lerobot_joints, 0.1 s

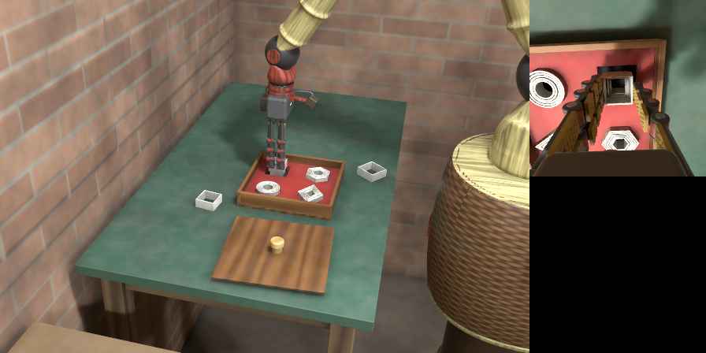R joints 12 28 38 81 0 33 -19, 608 -124 860, 0 0 -100, 11 -99 0, 39. Torso joints 281. Base. Camera 154 1202 1601, 30 -81 -50, -93 -36 2
{"j1.pos": 12.1, "j2.pos": 28.0, "j3.pos": 37.6, "j4.pos": 81.4, "j5.pos": -0.1, "j6.pos": 32.8, "j7.pos": -18.6, "grip.pos": 30, "t1.pos": 280.8, "forward.pos": 0.0, "left.pos": 0.0, "turn_left.pos": 0.0}

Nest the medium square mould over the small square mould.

{"j1.pos": 12.1, "j2.pos": 28.4, "j3.pos": 37.8, "j4.pos": 81.3, "j5.pos": -0.1, "j6.pos": 32.3, "j7.pos": -18.6, "grip.pos": 24, "t1.pos": 280.8, "forward.pos": 0.2, "left.pos": 0.0, "turn_left.pos": 0.0}
